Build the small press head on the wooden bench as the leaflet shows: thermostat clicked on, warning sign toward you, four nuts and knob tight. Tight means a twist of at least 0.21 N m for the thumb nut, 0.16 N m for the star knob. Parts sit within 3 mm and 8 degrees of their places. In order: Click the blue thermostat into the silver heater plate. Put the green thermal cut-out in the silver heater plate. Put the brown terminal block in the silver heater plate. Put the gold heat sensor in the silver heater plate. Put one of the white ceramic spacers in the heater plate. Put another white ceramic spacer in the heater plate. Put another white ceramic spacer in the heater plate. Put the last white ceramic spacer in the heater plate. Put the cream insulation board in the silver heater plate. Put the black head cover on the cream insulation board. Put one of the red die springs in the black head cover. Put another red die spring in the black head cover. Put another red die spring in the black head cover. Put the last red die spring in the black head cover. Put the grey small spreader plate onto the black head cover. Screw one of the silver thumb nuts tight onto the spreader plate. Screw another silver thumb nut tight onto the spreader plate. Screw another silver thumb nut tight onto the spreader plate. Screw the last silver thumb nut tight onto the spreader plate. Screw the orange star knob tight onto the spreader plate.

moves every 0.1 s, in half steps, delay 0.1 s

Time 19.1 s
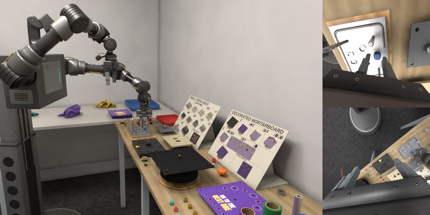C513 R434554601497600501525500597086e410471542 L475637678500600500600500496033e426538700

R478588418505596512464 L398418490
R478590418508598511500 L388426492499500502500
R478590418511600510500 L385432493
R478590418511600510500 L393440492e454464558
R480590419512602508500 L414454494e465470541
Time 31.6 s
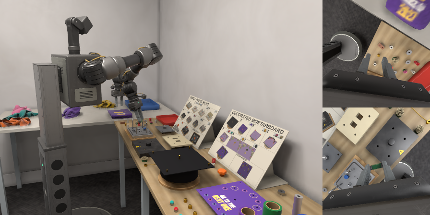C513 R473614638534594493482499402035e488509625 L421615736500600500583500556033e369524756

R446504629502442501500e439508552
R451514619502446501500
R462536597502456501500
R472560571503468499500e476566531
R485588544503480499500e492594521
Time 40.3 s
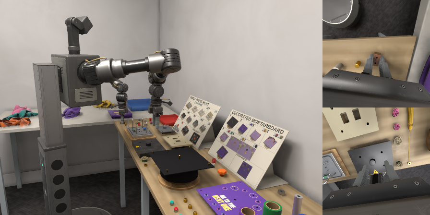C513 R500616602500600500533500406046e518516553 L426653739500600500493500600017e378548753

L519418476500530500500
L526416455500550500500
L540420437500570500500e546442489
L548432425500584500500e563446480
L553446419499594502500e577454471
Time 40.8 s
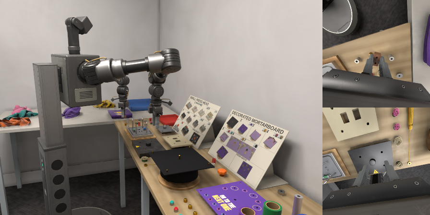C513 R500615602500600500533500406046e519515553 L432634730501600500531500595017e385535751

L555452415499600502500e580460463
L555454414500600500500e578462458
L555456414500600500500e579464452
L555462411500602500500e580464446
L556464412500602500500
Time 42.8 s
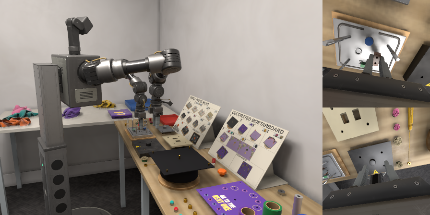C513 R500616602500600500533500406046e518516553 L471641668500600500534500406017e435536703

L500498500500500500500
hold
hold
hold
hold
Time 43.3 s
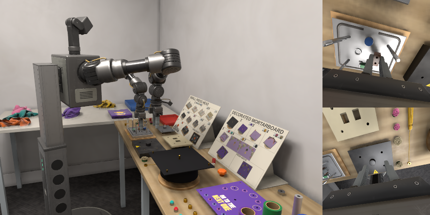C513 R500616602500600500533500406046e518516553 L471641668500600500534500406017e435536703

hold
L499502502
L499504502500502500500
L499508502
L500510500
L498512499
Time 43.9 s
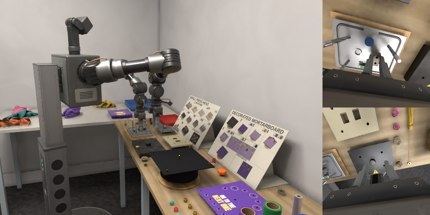C513 R500616602500600500533500406046e518516553 L471642668500600500533500406017e435537703

L500512500
L500512500
L500512500
L498508499
hold
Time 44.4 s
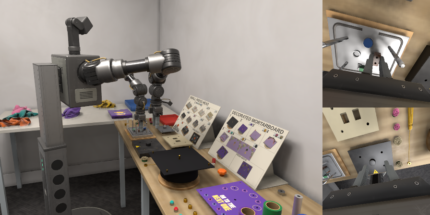C513 R500616602500600500533500406046e518516553 L471645668500600500533500406017e436539703

hold
L499502502499500502515
L499502502499500502511
hold
hold
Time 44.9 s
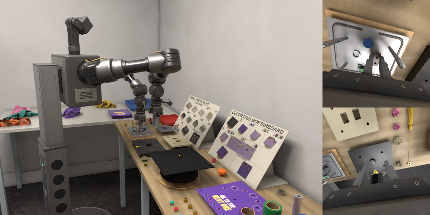C513 R500616602500600500533500406046e518516553 L471645668499600500533500406026e436539702

L500500500
hold
hold
L499470502e497470505
L496438507
L486402524
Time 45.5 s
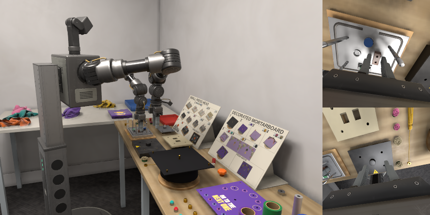C513 R500616602500600500533500406046e518516553 L471640669500600500533500406028e435534704

L468388547500500500500
L449396582
L432426607e422426600
L421458626
L418480631499498502500
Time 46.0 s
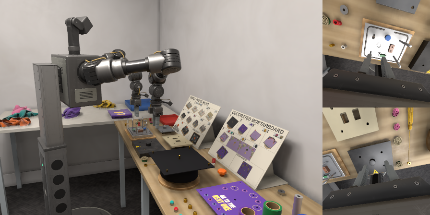C513 R500616602500600500533500406046e518516553 L458619689501600500533500406028e421516724

L416502631
L418518627
L422542624
L430564613e406560570
L444594588e425594554
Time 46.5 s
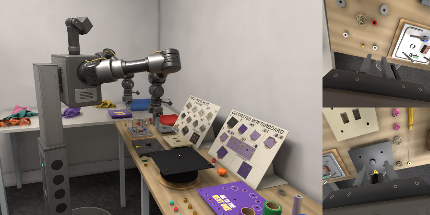C513 R500615602500600500533500406046e518516553 L439626720500600500534500406028e396521745

L460612563
L479604534
L494576513
L501540498
hold
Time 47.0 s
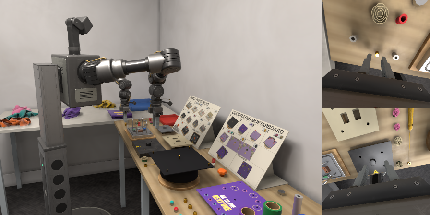C513 R500616602500600500533500406046e518516553 L434647728499600500534500406028e391539748

hold
hold
hold
L500500500
hold
hold
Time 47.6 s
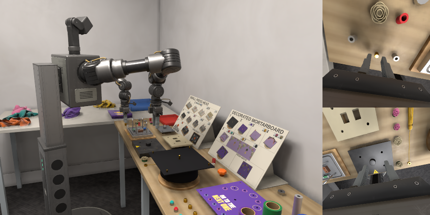C513 R500616602500600500533500406046e518516553 L434647728500600500534500406028e391539748

L500518500
L502536501500500500481
L502532501e499528497
Le496516500
hold
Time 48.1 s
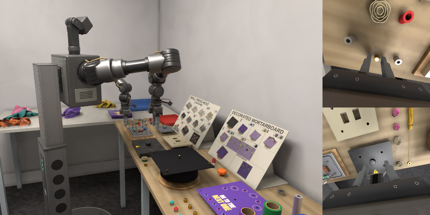C513 R500616602500600500533500406046e518516553 L434652728500600500534500406028e392543748

hold
L498500499
hold
hold
L500500500500500500495
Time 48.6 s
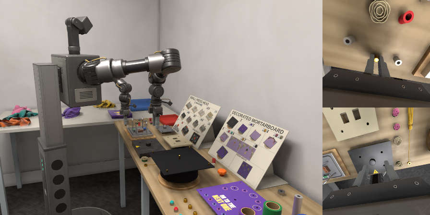C513 R500616602500600500533500406046e518516553 L434652728500600500534500406012e391543748

L500500500500500500495
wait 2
L500476500
L499446497
L496408489
L492388476500500500500
L490380462e488418505
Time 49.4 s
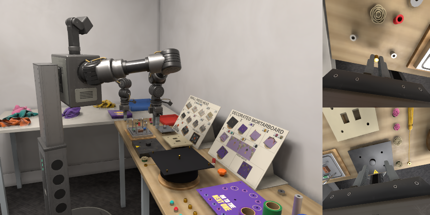C513 R500616602500600500533500406046e518516553 L434637726501600500534500406012e389533750

L486390451e496422498
L486416451
L488444461
L493472479
L497490492
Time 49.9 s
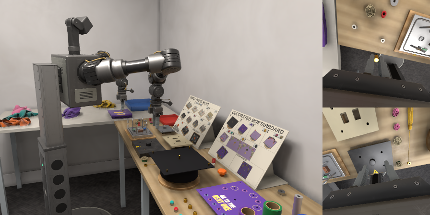C513 R500616602500600500533500406046e518516553 L431618717500600500534500406012e388520749

hold
hold
hold
B500500496
B500500484
B500500467
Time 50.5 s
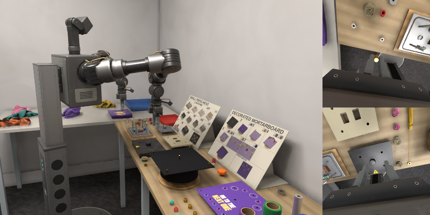C513 R500615602500600500533500406046e518516551 L431618716500600500534500406012e390520749

R500500496 L504500497 B500500451
L504498495 B500500438
R501502494500502500500 L504498495 B500500429
B500500427
B500500429
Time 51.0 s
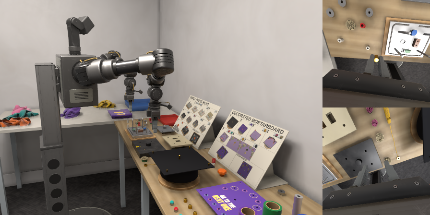C513 R498616576500600500513500401046e504516521 L454618702500600500514500401012e422520741

B500500436
R499498502 B500500446
B500500462
R501498503 B500500480
L497500505 B504500499
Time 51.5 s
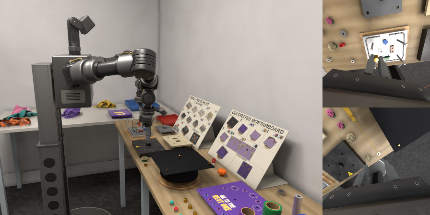C513 R491616552500600500494500400046e488516500 L471618685500600500495500400012e445520731

R499498506 B513500516
R501500507500498500500 L499502506 B520500524
B517500520
hold
hold
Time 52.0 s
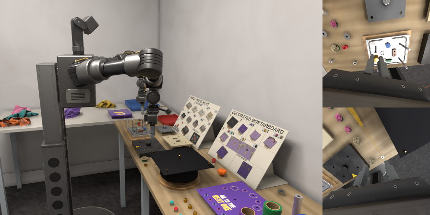C513 R500616561499600500499500400046e500516508 L474619692499600500500500400012e444520737

hold
hold
hold
hold
hold
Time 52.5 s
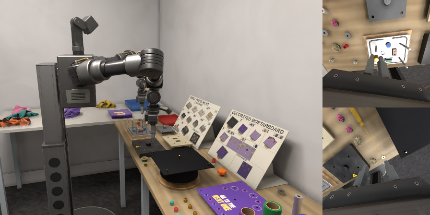C513 R499615560500600500499500400046e500516508 L473618691500600500500500400012e444520737

hold
hold
hold
hold
L494502490
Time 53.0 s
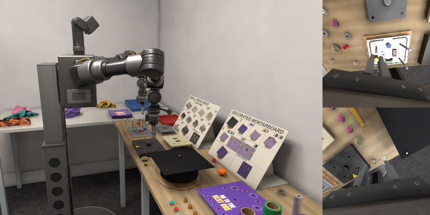C513 R499615560500600500499500400046e500516508 L473618691500600500500500400012e444520737

L485502477
L475502464
L472508462
L475532465
L480562472
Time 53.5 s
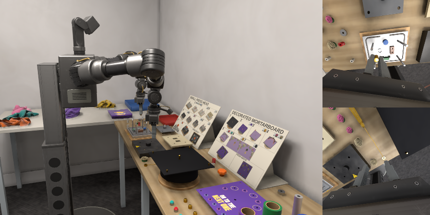C513 R499616560500600500499500400046e500516508 L468619685500600500500500400012e448523734

L486590482
L494598490
L495580496e507560490
L497554496e506534492
L498526499e502516496
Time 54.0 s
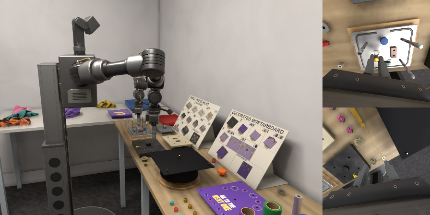C513 R499616561500600500499500400046e500516508 L466639682499600500500500400012e451538730

hold
hold
L500500500
hold
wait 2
L500500500
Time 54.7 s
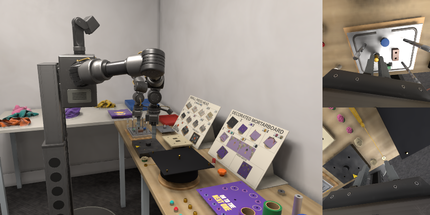C513 R499616561500600500499500400046e500516508 L466641681500600500500500400012e451539730

L500504500
L500506500
L500508500
L500508500
L500510500
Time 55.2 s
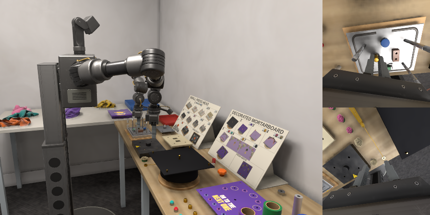C513 R499616561500600500499500400046e500516508 L466643681500600500500500400012e451540730

L500508500
L500508500
L500506500
hold
hold
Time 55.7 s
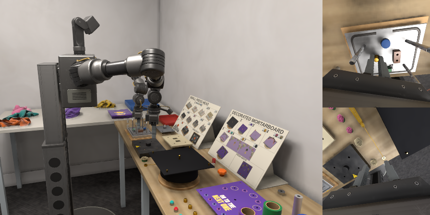C513 R499616561500600500499500400046e500516508 L466644681500600500500500400012e451541730

L500502500500500500515
L500502500500500500511
hold
hold
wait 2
L500476500
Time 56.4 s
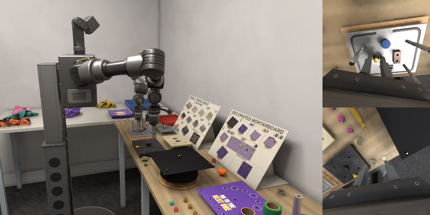C513 R499616561500600500499500400046e500516508 L466645681500600500500500400023e451541730

L499448502
L493414510
L480398523500500500509
L462402550500498500500
L441426576e418440571
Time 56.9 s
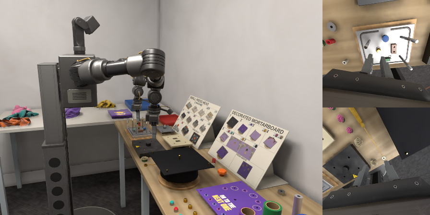C513 R499616560500600500499500400046e500516508 L463626686501600500500500400032e445527736

L427466596e397468583
L421506602499498502500e387500581
L425544599499496502500
L432568589
L448590566
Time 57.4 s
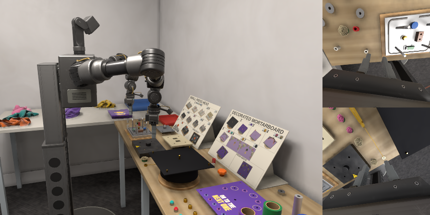C513 R499616561500600500499500400046e500516508 L445628709500600499503499400032e419529755

L466598541e450576520
L483586521e475572506
L495562506e495548497
L502532501501498498500
hold
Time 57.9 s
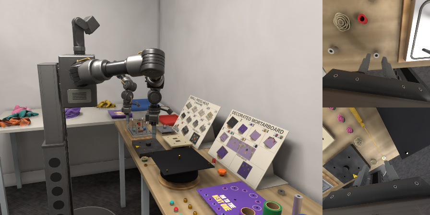C513 R499616561500600500499500400046e500516508 L441646715500600500503500400032e413542757

hold
hold
hold
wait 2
L500512500
L500524500
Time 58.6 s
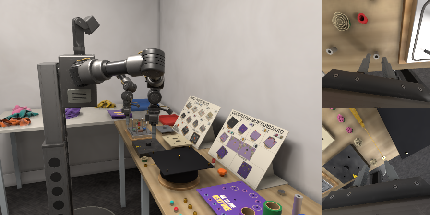C513 R499616561500600500499500400046e500516508 L441646715500600500503500400032e413542757

L498532499
L500528500
L500518500
hold
hold
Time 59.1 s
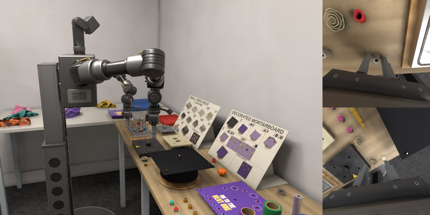C513 R499616561500600500499500400046e500516508 L441652715500600500503500400032e414546756

L498498499500500500479
hold
hold
hold
hold
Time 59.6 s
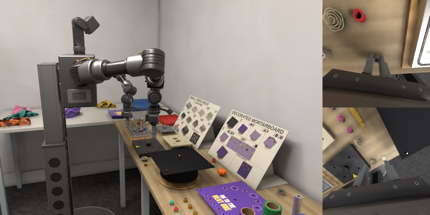C513 R499616561500600500499500400046e500516508 L441652715500600500503500400016e414546756

hold
L500500500500500500493
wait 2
L502472496
L505442489
L514412471
L522400451e548440483
L532398429
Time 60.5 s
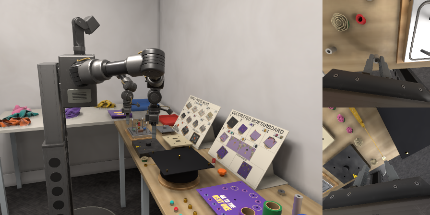C513 R499616561500600500499500400046e500516508 L442640711501600500503499400016e417538756

L539406416
L543424407
L542444409
L534472425
L523494444
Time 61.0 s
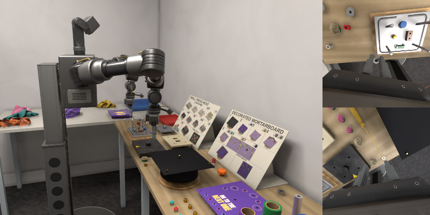C513 R499616560500600500499500400046e500516508 L452621691500600500503500400016e439527742

L513508469
L508512484
L504508493
hold
hold
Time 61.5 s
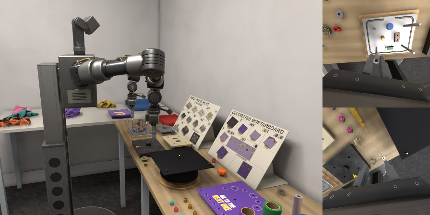C513 R499616561500600500499500400046e500516508 L454623685500600500503500400016e443528738

L500500500
Le502496496
hold
hold
hold
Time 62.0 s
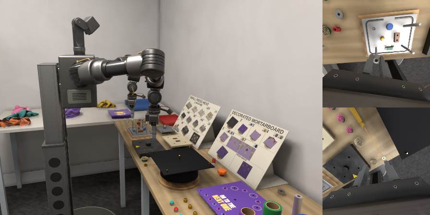C513 R499616561500600500499500400046e499516508 L454623685500600500503500400016e444528738

hold
L498502499
L497508501
L497514501
L500520500
L500522500
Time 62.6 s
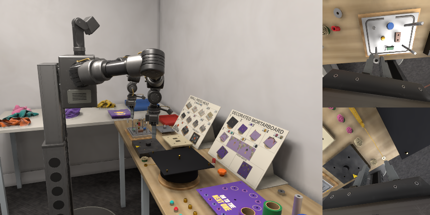C513 R499616561500600500499500400046e499516508 L454625685500600500503500400016e444530738

L498522499
L498516499
L503510499
hold
L501504503
